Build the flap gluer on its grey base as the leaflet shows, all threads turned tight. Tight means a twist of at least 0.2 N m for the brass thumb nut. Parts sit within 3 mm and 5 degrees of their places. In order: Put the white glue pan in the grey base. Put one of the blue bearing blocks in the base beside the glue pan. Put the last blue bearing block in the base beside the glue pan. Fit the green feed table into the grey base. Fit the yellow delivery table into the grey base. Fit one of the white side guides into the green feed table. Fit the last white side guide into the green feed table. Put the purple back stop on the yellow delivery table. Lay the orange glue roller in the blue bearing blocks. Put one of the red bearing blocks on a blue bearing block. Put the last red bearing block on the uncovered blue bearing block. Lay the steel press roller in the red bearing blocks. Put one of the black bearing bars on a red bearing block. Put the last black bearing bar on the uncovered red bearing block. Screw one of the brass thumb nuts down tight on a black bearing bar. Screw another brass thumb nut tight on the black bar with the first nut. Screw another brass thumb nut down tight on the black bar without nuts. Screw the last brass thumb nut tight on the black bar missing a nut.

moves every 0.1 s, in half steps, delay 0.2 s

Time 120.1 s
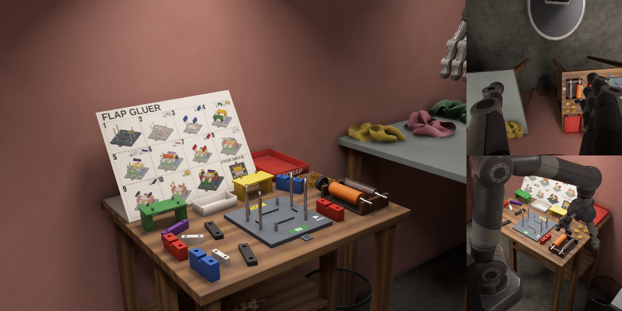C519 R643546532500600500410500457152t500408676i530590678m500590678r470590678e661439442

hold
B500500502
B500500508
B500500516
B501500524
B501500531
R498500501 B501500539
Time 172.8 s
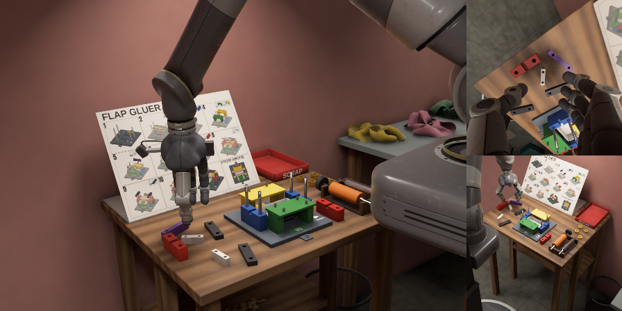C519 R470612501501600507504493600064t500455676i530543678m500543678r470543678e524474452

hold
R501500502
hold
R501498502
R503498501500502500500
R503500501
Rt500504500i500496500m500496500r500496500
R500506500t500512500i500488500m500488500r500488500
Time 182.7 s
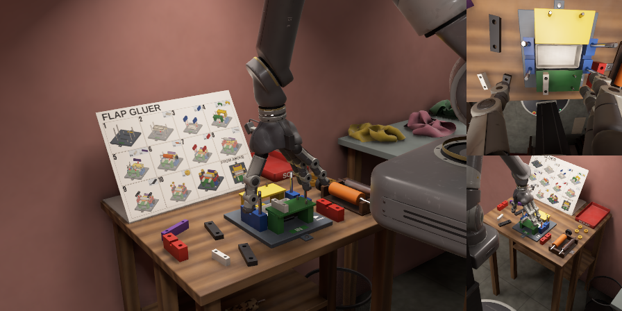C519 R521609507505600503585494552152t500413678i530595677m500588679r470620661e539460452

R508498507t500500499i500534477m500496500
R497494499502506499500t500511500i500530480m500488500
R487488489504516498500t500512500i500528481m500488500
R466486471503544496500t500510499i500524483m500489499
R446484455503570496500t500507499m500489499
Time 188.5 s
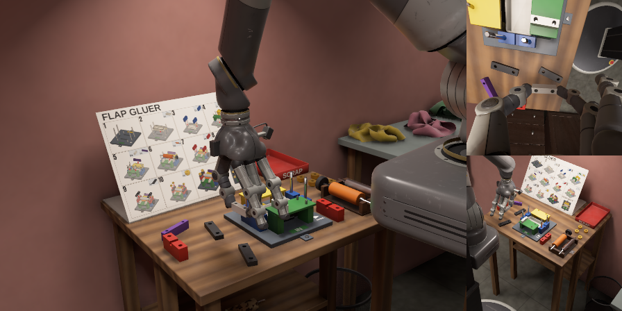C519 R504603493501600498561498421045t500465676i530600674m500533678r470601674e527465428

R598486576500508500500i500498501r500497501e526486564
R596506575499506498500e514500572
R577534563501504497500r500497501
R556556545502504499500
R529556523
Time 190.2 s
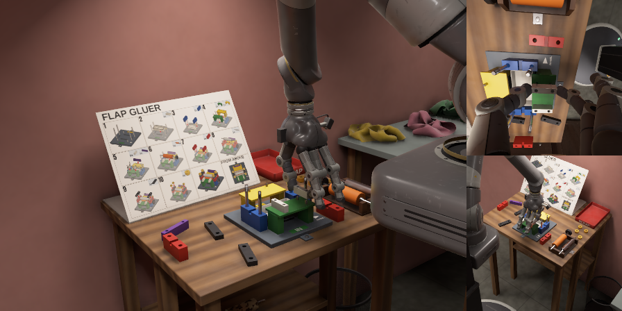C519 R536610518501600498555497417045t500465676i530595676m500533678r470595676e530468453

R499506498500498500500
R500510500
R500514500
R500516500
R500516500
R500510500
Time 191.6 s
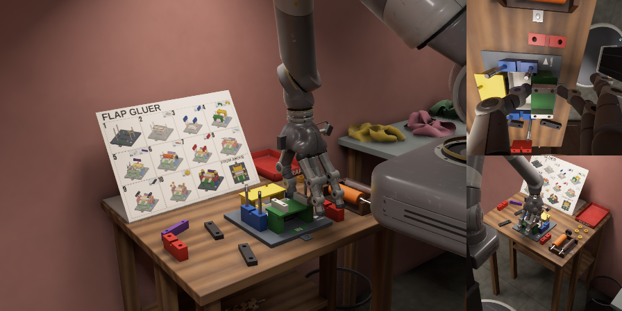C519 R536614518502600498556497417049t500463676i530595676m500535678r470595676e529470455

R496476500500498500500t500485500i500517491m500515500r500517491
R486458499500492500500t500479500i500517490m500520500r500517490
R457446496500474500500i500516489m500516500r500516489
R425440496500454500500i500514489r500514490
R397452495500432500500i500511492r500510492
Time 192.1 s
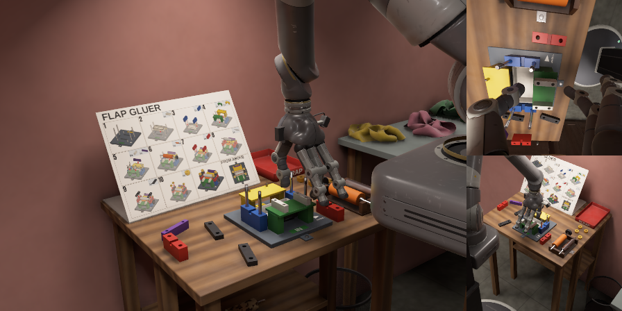C519 R531606518501600498564498423088t500444676i530613666m500555678r470613666e531466450

R380468493500414500500r500506495
R373486492500406500500i500503498
R371498493500406500500
R371512493500408500500
R373522492499406503500
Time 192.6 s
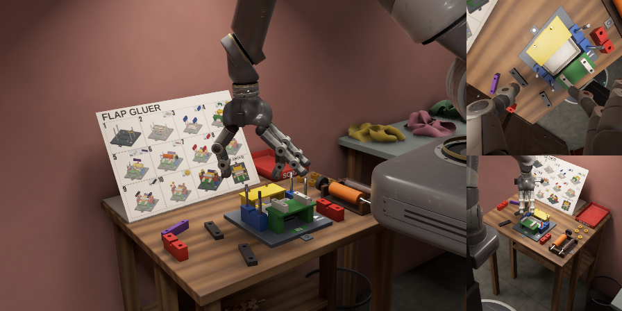C519 R499598516503600500600497492095t500440676i530625657m500558678r470624657e529467446

R377534492499406503500i500501499
R383544495499410503500
R399562494499426503500
R420574496499446503500i500502498
R453566498500470504500
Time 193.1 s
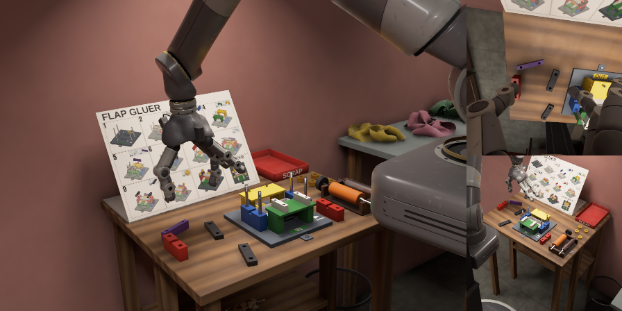C519 R466609514503600501571497570096t500439676i530623658m500558678r470625657e518482454

R479550500500488504500
R496526500
R501508502501502502500
R503500501
hold
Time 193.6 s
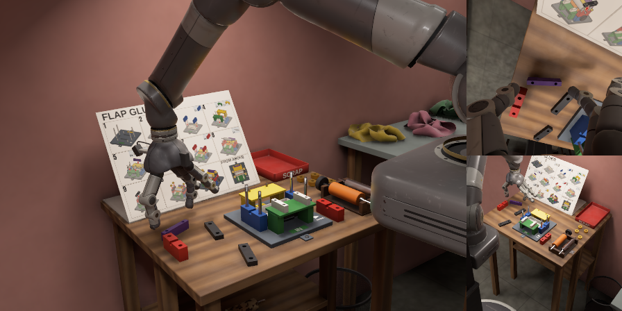C519 R459620514502600501560498580096t500439676i530623659m500558678r470624657e514491458

hold
hold
hold
R503500501
hold
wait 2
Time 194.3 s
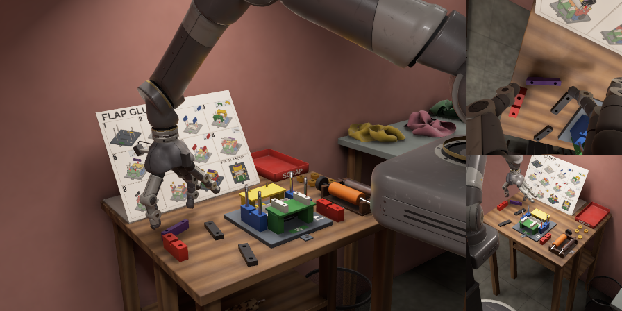C519 R459620514501600501560498580096t500439676i530623659m500558678r470625657e514491458

R500514500
R502528499500498500500
R502536499
R500534500
R500530500
R500520500
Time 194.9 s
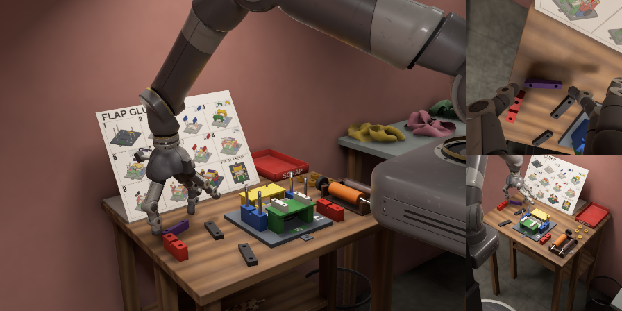C519 R459626514501600501559498580096t500439676i530623659m500558678r470624657e512495459

R502510499
hold
hold
hold
Rt500505500i500502498m500495500
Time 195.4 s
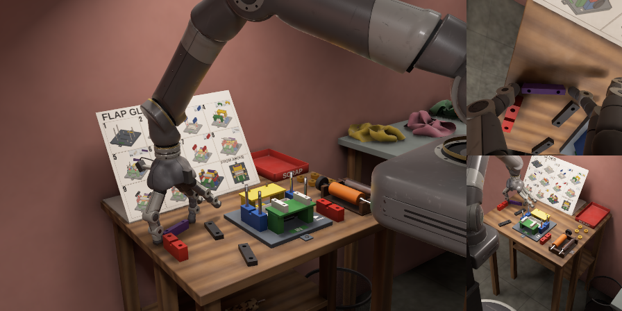C519 R459630513501600501560498580096t500439676i530623659m500558678r470625657e512497460

hold
Rm500495500
Rm500495500
Rt500502500m500495500
Rt500504500m500495500
Rt500505500m500495500
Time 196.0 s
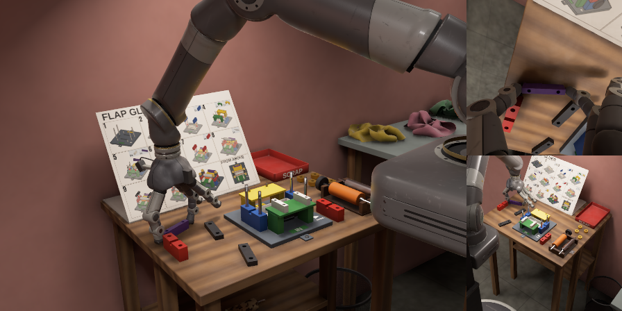C519 R459630513501600501560498580084t500444676i530622659m500551678r470625657e512497459

Rt500501500m500499500
Rt500504500i500501499m500493500r500498502
Rt500508500i500497502m500487499r500493506
Rt500510499i500493505m500483498
Ri500493506m500485498r500492506
R501492502t500511499i500495503m500484498r500492506
R505476504i500498502r500492506
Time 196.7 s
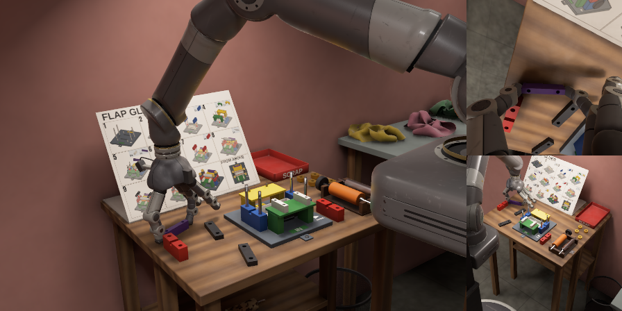C519 R459630513501600501560498580079t500446676i530613667m500548678r470618662e512497460

R519456510500504500500i500496502m500483498r500492505
R537440518500508500500i500493504r500492505
R557432530500512500500i500493504r500492505
R580430543500518500500i500493504r500492504
R597434552500522500500
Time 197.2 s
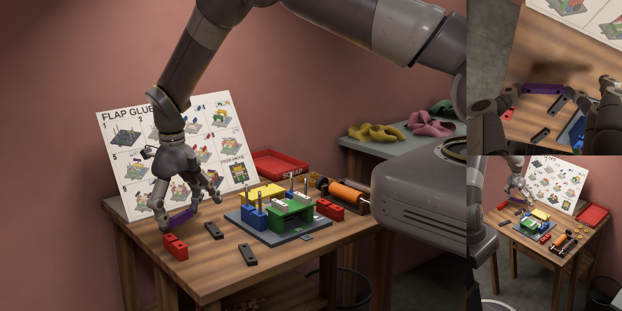C519 R465619517501600502563498578079t500446676i530605671m500548678r470606671e518486459

R603442555499522498500i500496502r500496502
R607454558499522498500i500497501r500495502
R610466560499522498500
R607486558499520498500i500497501
R593512549499516498500
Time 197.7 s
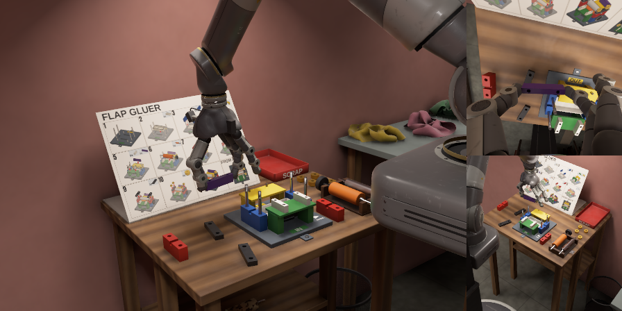C519 R493604531501600502577498563079t500446676i530598675m500548678r470597676e531472464

R565530535499510498500
R532538517
R509530504
R502514499
R500502500
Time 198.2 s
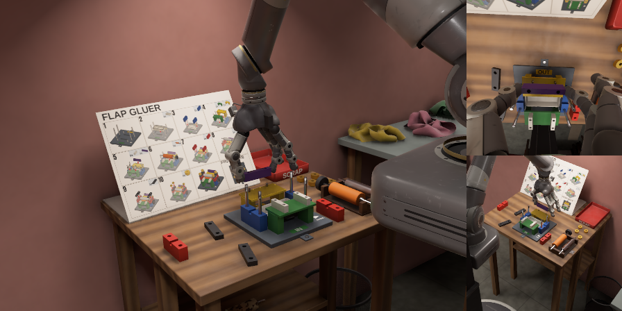C519 R511609541502600500584498555079t500447676i530596676m500548678r470595676e535474471

hold
hold
hold
hold
R498498496
hold
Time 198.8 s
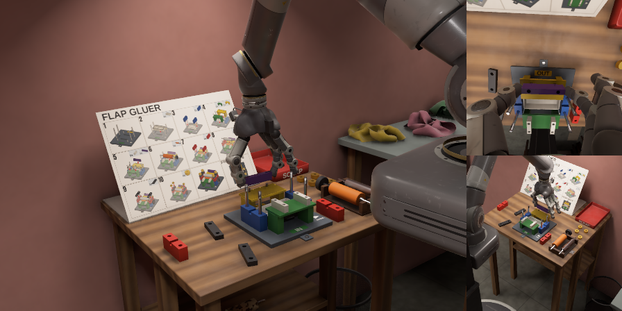C519 R511610541502600501584498555079t500446676i530596676m500548678r470595676e534475471

hold
hold
R503504501
R503506501501502502500
R503512501
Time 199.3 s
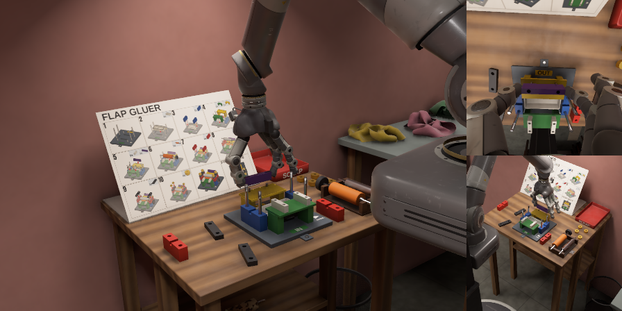C519 R511610541502600501584498555079t500446676i530596676m500548678r470595676e534475471

R503514501500500500500
R500518500
R497516499
R499508498
R500502500
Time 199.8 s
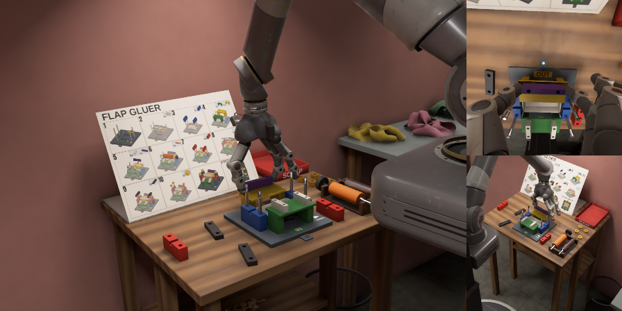C519 R511614541502600501584498554079t500446676i530596676m500548678r470595676e533477473

hold
hold
R500500500t500508500i500499500m500487499
R500498500t500503500m500496500
Rt500499500i500501500m500501500
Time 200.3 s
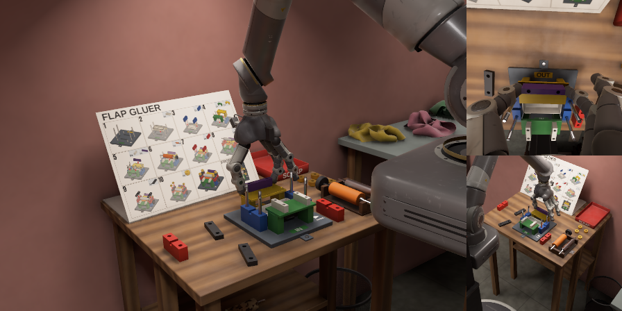C519 R511614541502600501584498554079t500446676i530595676m500548678r470595676e533477473

R500498500t500498500i500501500m500502500
Rt500497501m500503500
Rt500496501m500504500
R500498500t500486501i500514492m500515500r500514493
R500492500t500486500i500517490m500514500r500520489
R503478501i500516490r500522486
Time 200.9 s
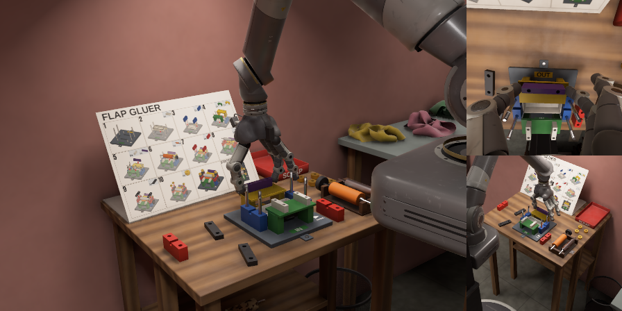C519 R511614541502600501584498554093t500439677i530599674m500556678r470598675e534476473

R507462501500496500500t500496499i500514490r500515489
R533446502500480500500t500500499i500511492r500510492
R563440507500460500500t500502499i500509493r500506495
R589454508498436501500r500504497
R601472509497420499500
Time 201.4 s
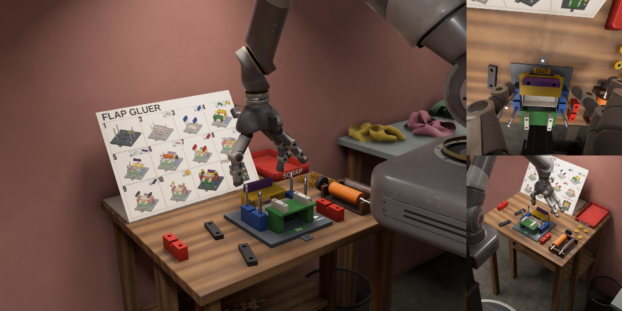C519 R516604541501600502577498563112t500430676i530621660m500566678r470622660e541468470

R603486510499414498500i500502499r500501499
R606496511500414500500
R605506509498416501500
R603516510499414498500r500503497
R599526510499418498500
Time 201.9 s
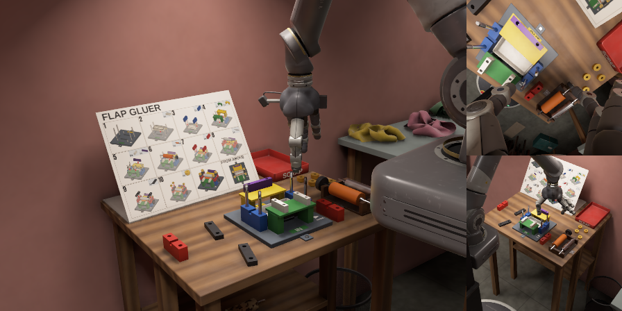C519 R544599544500600502510498599111t500432676i530624657m500566678r470622659e564459476

R589540508500430500500i500502498
R575550507500446500500
R546548505500468500500
R519536501500488500500
R504518500
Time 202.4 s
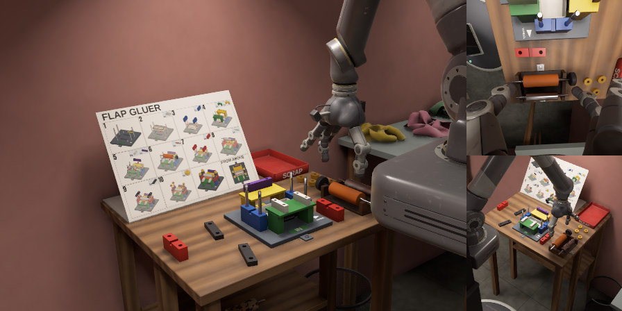C519 R568609546499600501447498585111t500432676i530623659m500566678r470622659e579462486

hold
hold
hold
R497512499
R499526498
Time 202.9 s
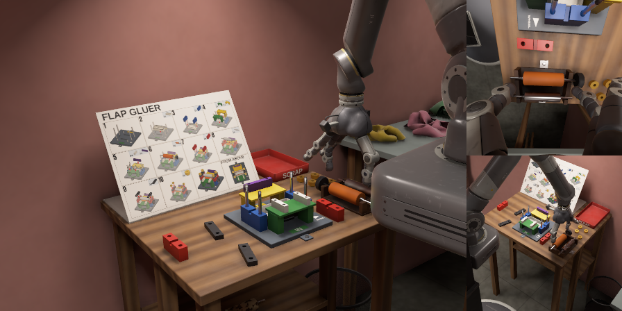C519 R570612546499600502445498584111t500432676i530623659m500566678r470622659e579464488

R497536499
R498536501
R500530500
R502522499
R500510500
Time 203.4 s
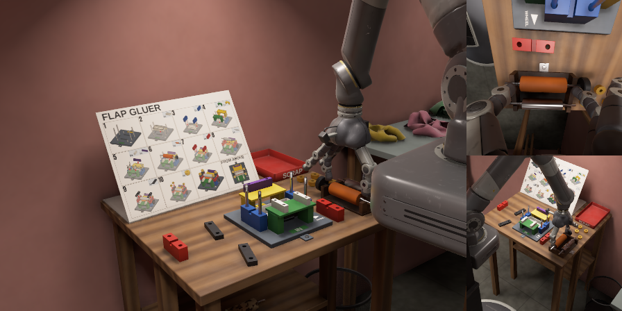C519 R569621546499600501445498584111t500432676i530623659m500566678r470622659e578469493

hold
R500502500500498500500
hold
hold
Rm500501500
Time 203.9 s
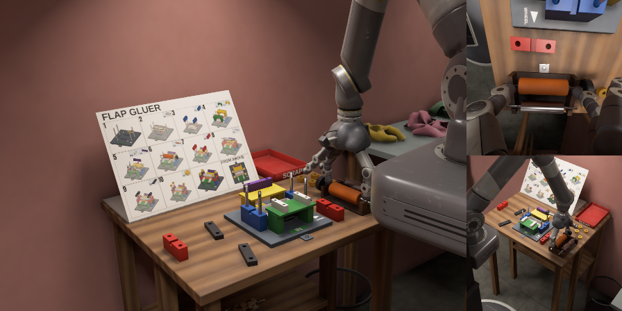C519 R569622546499600501445499583111t500431676i530623659m500566678r470622659e578469493

hold
Rt500505501i500502498m500496500r500502498
Rt500506500
Rt500501500m500495500
Rm500495500
Rm500495500
Rm500495500
Rm500494500
Rm500494500
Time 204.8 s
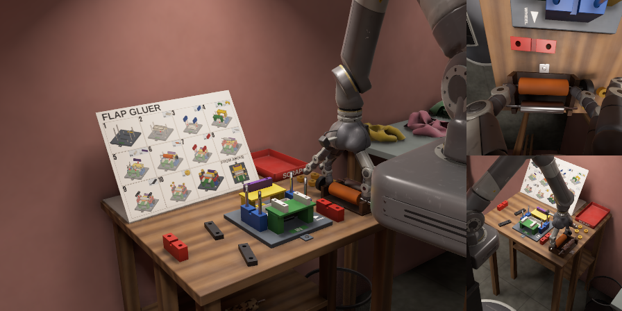C519 R569622546499600501445499583107t500431675i530622660m500561678r470621660e578469493

Rm500494500
hold
Rt500510501i500501499m500489500r500502498
Rt500518501i500498502m500477499r500498501
R500500500t500525500i500494505m500468496r500495504
R497486499500502500500i500492506r500493505
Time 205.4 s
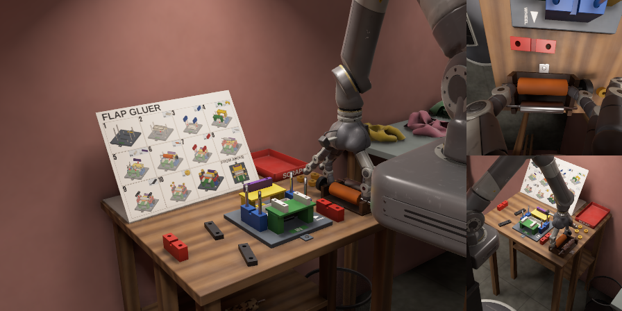C519 R569622546499600501445499583096t500434676i530621661m500553678r470619662e578469493

R495468498500508500500t500526499i500492506m500468495r500495504
R485444492502520499500t500525499i500494504r500497502
R467426486502536499500i500498501r500499500
R445416475500560500500
R428418469500582500500i500503498r500496502
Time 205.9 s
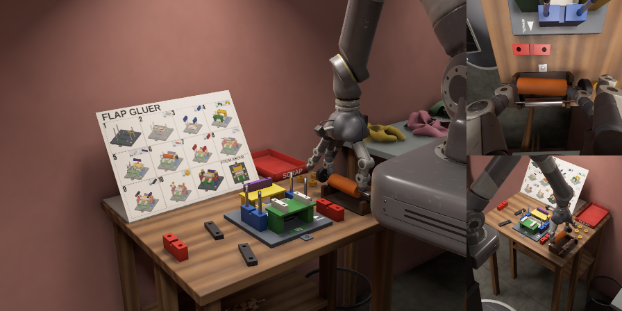C519 R565611545500600502459498591094t500436676i530606672m500553678r470609670e575463485

R417430465500586500500r500493504
R414444463498584501500i500504497r500492504
R411458462498582501500
R407474459500580500500r500495502
R404490457499578498500r500495502
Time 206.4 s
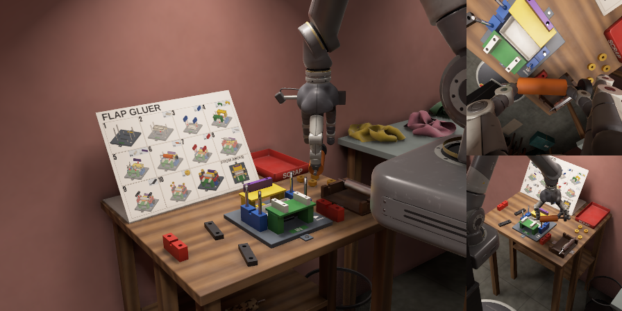C519 R543593535500600502537498593094t500436676i530603673m500553678r470600674e561454466

R408522461499572498500
R421556468500562500500
R455580481501538502500
R485586492501514502500
R499570498
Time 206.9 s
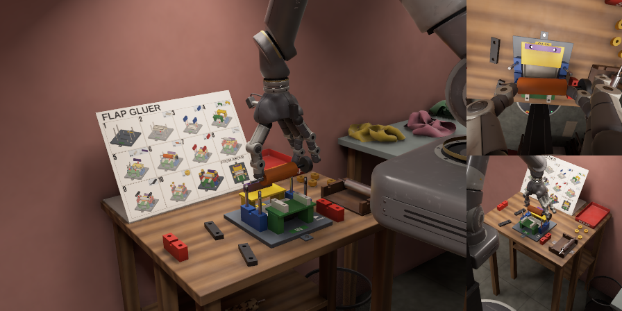C519 R521603526502600501583498556094t500436676i530602674m500553678r470595676e543462461

R501546502
R502522499
hold
hold
R500498500
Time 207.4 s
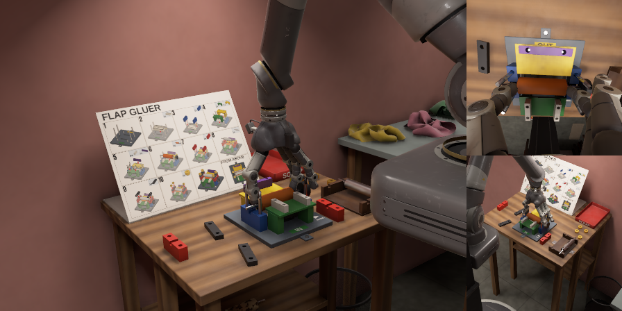C519 R521614525502600501584498555094t500436676i530603674m500553678r470595676e539467466

Ri500506496m500467494r500508496
Ri500509494r500512494
Rr500511494
Rt500521499i500509494r500511493
Ri500508495r500509494
Ri500505496r500506496
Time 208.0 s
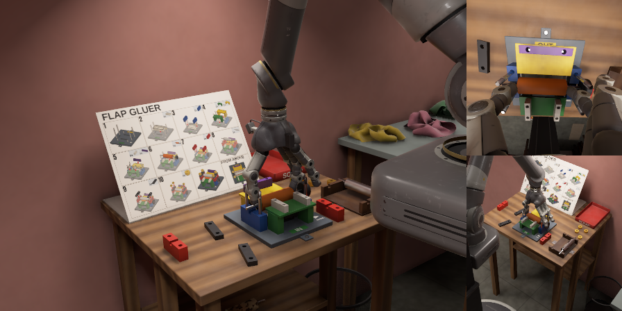C519 R521614525501600501584498555094t500436676i530607671m500553678r470607670e539467467

Ri500501499r500503498
hold
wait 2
R504502503
R508504502
R505504502
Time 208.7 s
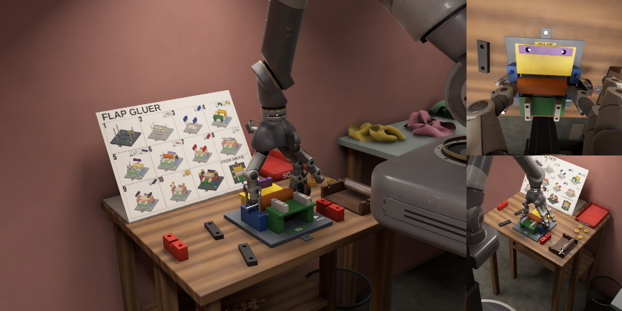C519 R521614525501600501584498555094t500436676i530612667m500553678r470614665e539467467

R502504499
R499506498
R500510500
R501512502
R500510500
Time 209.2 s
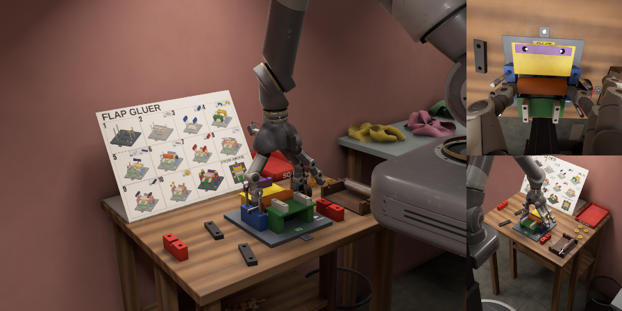C519 R522616526501600501584498555094t500436676i530612667m500553678r470614665e539469468

R500504500
hold
hold
Rt500516500i500497502m500475497r500501500
Rt500505500i500499501m500491499
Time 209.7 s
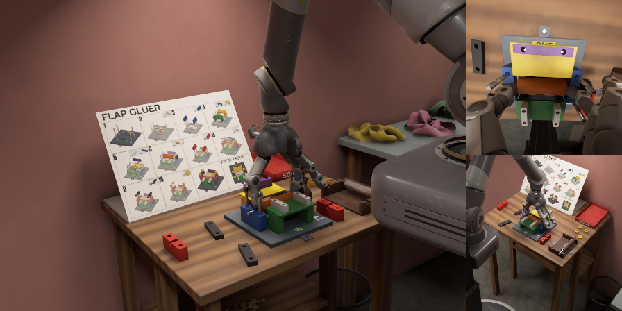C519 R522618526501600501584499555094t500436676i530612667m500553678r470614665e539469469

R500500500t500499500i500501500m500501500r500499500
Rt500498500m500502500
Rt500497500m500503500
Rt500496500i500502498m500503500
R500498500t500492500i500509493m500512500r500506496
R500492500t500496500i500510492m500511500r500506496
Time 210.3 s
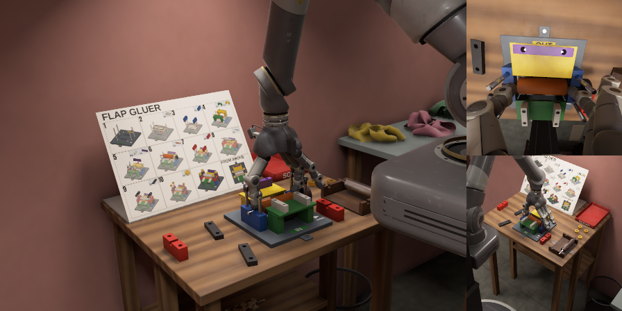C519 R522618526501600501584499555100t500433676i530611668m500556678r470614665e538469469

R500476500t500499500i500508494m500507500r500507495
R502460499500498500500t500502500i500505496r500506495
R506438499500492500500i500505496
R514424501500480500500i500505496
R538438507499452498500i500505495r500502499
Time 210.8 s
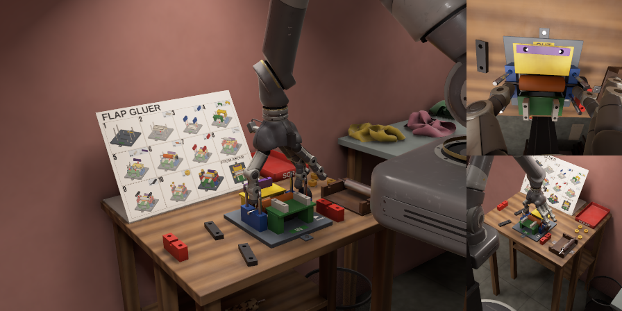C519 R522611526501600501583498556113t500430676i530619662m500567678r470622659e542464464

R559464509499424498500
R572492511499410498500i500504496
R575512509499406498500
R572524511498404501500
R568532511498406501500
